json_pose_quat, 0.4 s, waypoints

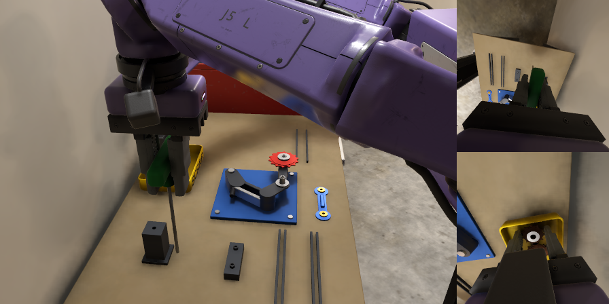R 594 -137 21, 0 0 -100, 98 -17 0, 47. L 543 192 231, 0 0 -100, 98 -18 0, 21. Base. Camera 479 593 506, -2 -86 -51, -100 4 -3
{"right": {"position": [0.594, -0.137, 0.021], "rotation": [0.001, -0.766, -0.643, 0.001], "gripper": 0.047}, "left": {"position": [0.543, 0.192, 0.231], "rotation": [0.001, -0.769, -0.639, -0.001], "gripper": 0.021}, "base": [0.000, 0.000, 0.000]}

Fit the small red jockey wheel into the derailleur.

{"right": {"position": [0.594, -0.137, 0.017], "rotation": [0.002, -0.768, -0.641, -0.001], "gripper": 0.062}, "left": {"position": [0.543, 0.192, 0.232], "gripper": 0.000}}
